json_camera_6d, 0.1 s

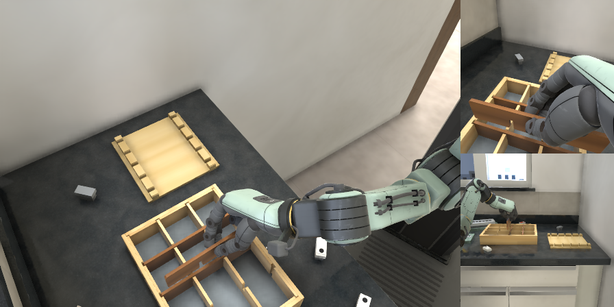R -23 170 753, -47 71 53, -54 -70 46, 1, tips 19 46 148, 30 66 150, 8 66 150, -13 51 68. Camera 1697, 1 -62 -79
{"arm": {"position": [-0.023, 0.170, 0.753], "rotation": [-0.696, 0.069, -0.715, -0.543, -0.702, 0.460], "gripper": 0.001, "thumb": [0.019, 0.046, 0.148], "index": [0.030, 0.066, 0.150], "middle": [0.008, 0.066, 0.150], "ring": [-0.013, 0.051, 0.068]}}

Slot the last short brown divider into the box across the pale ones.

{"arm": {"position": [-0.008, 0.206, 0.733], "rotation": [-0.697, 0.071, -0.713, -0.545, -0.699, 0.463], "gripper": 0.000, "thumb": [0.022, 0.066, 0.141], "index": [0.029, 0.056, 0.147], "middle": [0.007, 0.057, 0.146], "ring": [-0.013, 0.051, 0.067]}}
